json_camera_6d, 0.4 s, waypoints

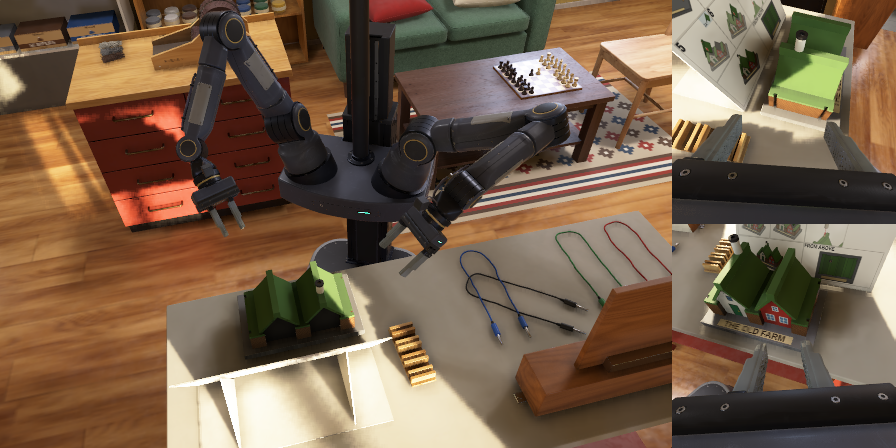R -262 10 1368, 46 89 -1, -82 43 -37, 36. L 140 79 1278, -67 69 26, -41 -64 66, 90. Base. Camera 1148, -4 -71 -70
{"right": {"position": [-0.262, 0.010, 1.368], "rotation": [0.327, -0.179, -0.928, -0.824, 0.427, -0.373], "gripper": 0.036}, "left": {"position": [0.140, 0.079, 1.278], "rotation": [-0.619, -0.337, -0.709, -0.406, -0.636, 0.657], "gripper": 0.090}, "base": [0.000, 0.000, 0.000]}

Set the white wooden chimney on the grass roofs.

{"done": true}
